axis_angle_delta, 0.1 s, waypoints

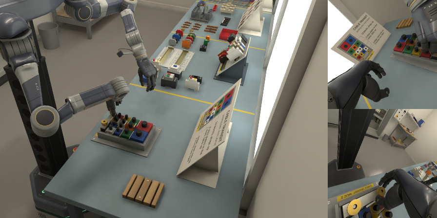R 353 -34 86, 0 0 -100, -63 77 0, 30, tips 15 24 124, 24 69 126, 7 69 125, -10 41 66, -21 39 59. L 447 152 131, 0 -1 -100, -86 50 0, 36, tips 14 -22 124, 24 -72 126, 6 -72 126, -10 -40 66, -21 -39 59. Base. Camera 877 -953 960, -22 74 -63, 95 32 5

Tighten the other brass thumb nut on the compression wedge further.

right position: 0.1 0.1 0.0; rotation: -0.16 0.04 -0.99 0.3; gripper: 2.0; thumb: 0.0 0.1 0.0; index: 0.0 -1.0 0.0; middle: 0.0 -0.8 0.0; ring: 0.0 0.0 -0.1; little: 0.0 0.0 -0.1
left position: 0.1 0.0 0.0; rotation: 0.39 0.13 0.91 0.8; gripper: 3.6; thumb: 0.0 0.0 0.0; index: 0.0 0.0 0.0; middle: 0.0 0.0 0.0; ring: 0.0 0.0 -0.1; little: 0.0 0.0 -0.1
base: 0.0 0.0 0.0
